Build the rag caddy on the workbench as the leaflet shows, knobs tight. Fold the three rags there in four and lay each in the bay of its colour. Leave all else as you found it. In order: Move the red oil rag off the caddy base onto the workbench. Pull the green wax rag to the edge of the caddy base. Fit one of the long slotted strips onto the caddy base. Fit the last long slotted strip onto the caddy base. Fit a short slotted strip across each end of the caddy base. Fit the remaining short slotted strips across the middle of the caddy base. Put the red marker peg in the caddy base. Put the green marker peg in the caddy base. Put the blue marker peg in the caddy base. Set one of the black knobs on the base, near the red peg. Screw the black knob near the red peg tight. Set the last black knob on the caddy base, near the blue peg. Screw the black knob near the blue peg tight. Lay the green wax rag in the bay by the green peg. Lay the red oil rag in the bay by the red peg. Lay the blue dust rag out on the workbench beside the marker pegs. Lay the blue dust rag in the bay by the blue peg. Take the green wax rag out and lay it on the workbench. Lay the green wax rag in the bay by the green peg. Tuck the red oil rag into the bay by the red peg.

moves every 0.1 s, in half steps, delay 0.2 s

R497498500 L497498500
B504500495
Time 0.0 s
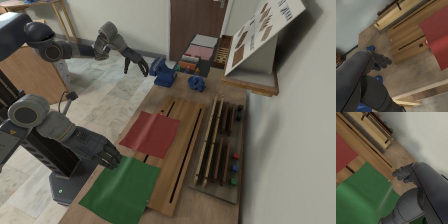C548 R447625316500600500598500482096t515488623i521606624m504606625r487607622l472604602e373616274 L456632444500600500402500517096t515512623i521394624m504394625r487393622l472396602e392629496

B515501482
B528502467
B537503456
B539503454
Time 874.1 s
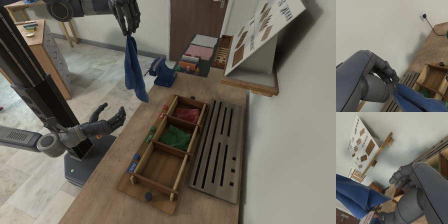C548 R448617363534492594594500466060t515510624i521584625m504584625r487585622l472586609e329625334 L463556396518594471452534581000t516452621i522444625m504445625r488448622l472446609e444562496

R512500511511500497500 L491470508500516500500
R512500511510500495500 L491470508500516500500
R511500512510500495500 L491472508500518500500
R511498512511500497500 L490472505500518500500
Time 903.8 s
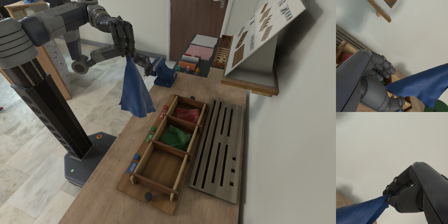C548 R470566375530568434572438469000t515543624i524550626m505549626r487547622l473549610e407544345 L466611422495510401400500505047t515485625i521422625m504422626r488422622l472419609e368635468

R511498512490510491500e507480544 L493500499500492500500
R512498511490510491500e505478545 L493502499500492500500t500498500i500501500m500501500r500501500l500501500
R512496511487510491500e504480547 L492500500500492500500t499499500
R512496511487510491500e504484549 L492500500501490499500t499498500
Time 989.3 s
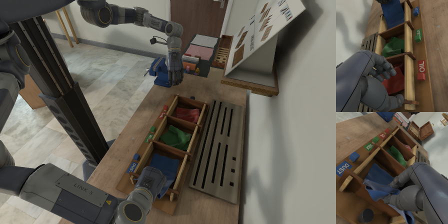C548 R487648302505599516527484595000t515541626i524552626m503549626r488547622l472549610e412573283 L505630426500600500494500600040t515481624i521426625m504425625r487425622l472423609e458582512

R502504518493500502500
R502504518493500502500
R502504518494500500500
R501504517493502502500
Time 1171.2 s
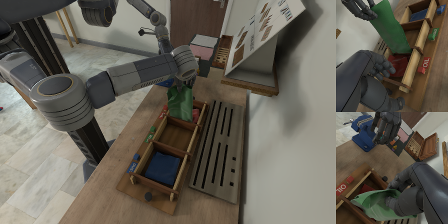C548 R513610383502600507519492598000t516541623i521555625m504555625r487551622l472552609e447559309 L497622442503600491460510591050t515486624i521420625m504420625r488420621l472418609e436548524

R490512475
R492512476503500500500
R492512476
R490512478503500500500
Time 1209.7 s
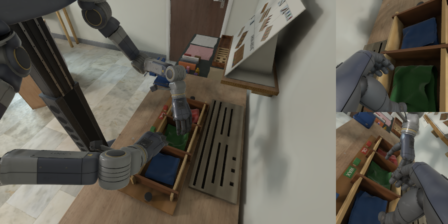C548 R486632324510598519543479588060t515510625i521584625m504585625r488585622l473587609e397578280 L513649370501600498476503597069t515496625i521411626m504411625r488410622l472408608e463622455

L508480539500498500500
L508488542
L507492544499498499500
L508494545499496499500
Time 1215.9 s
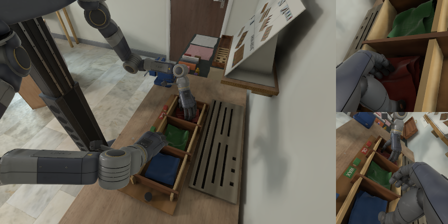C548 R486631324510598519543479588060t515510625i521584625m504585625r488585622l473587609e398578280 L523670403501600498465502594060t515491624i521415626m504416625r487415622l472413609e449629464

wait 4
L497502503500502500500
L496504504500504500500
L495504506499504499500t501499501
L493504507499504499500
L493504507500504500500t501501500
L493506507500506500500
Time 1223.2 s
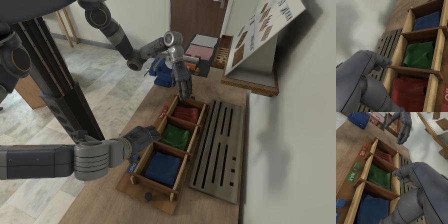C548 R478625325511598518551479583096t515488623i521606624m504606625r487607622l473601604e387574279 L513631406502600493466507594096t515512623i521396625m504394625r487393622l473398603e453626467

B478500500
B464500500
B453500500
B444500500
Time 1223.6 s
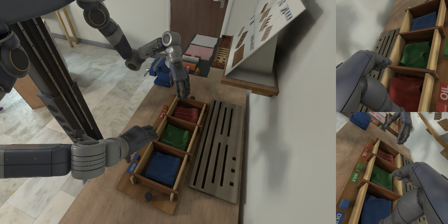C548 R474626326510598518552479583096t515488623i521606624m504606625r487607622l473601604e382574280 L509632407502600494466507594096t515512623i521396625m504394625r487393622l473398603e449626469

B441500500
B442500500
R506502500 B446500500
B454500500
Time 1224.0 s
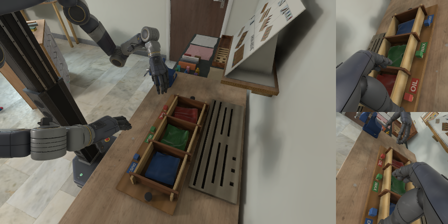C548 R446625337512598518551479583096t516488623i521606624m504606625r487607622l473602604e355574290 L480630418503600493466507594096t515512623i521396625m504394625r487393622l473398603e421626479

B466500500
B479500500
hold
hold
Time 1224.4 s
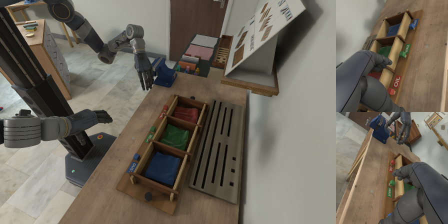C548 R431625342512598518551479583096t516488623i521606624m504606625r487607622l473602604e340574296 L466630423503600493466507594096t515512623i521396625m504394625r487394622l473397603e407626484

hold
hold
hold
L490494505499500499500
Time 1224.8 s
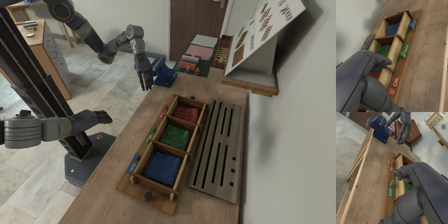C548 R433626342511598518552479583096t516488623i521606624m504606625r487607622l473602604e340574296 L468631422502600494466507594096t515512623i521396625m504394625r487394622l473397603e407626484

hold
hold
hold
hold
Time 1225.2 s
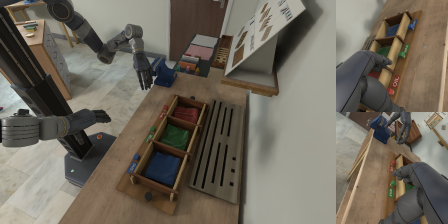C548 R431625342511598518551479583096t516488623i521606624m504606625r487607622l473602603e340574296 L466631423503600493466508594096t515512623i521396625m504394625r487394622l473397603e406626484

hold
hold
hold
hold
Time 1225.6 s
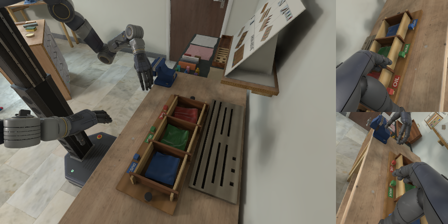C548 R432625342511598518551479583096t515488623i521606624m504606625r487607622l472602603e340574296 L467631423502600493466507594096t515512623i521396625m504394625r487394622l472397603e406626484

hold
hold
hold
hold
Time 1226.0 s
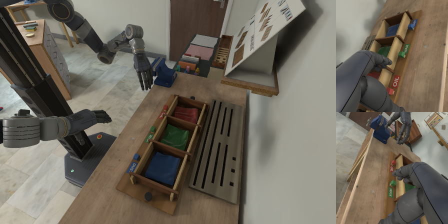C548 R432625342511598518551479583096t515488623i521606624m504606625r487607622l472602603e340574296 L467631423502600493466507594096t515512623i521396625m504394625r487394622l472397603e406626484

hold
hold
hold
hold
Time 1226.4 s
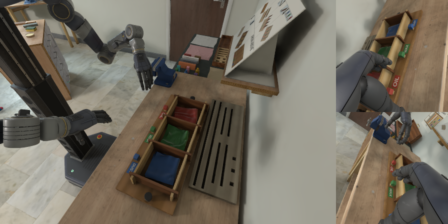C548 R432625342511598518551479583096t515488623i521606624m504606625r487607622l472603603e340574296 L467631423502600493466507594096t515512623i521396625m504394625r487394622l472397603e406626485

hold
hold
hold
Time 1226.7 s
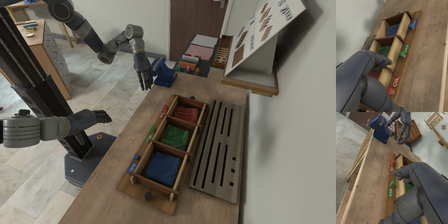C548 R432625342511598518551479583096t515488623i521606624m504606625r487607622l472603603e340574296 L467631423502600493466507594096t515512623i521396625m504394625r487394622l472397603e406626484

hold
hold
hold
hold
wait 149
done
